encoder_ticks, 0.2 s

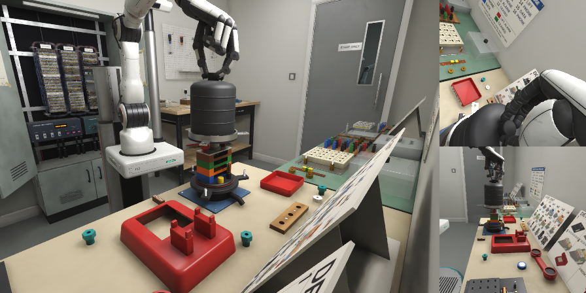R joints 3 -2 85 -2 78 -67, 598 52 379, 4 -9 -100, 80 59 -2, 20, tips 20 40 176, 36 81 179, 9 82 177, -14 61 80, -31 59 72. Torso joints 465. Base. Camera 1123 -361 361, -74 61 -29, 63 77 1
2081,2029,3018,2024,2934,1291,20,20,40,176,36,81,179,9,82,177,-14,61,80,-31,59,72,465,0,0,2048

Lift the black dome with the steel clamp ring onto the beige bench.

2081,2030,3016,2022,2936,1291,5,26,78,163,30,59,170,8,66,169,-14,61,79,-30,59,73,465,0,0,2048
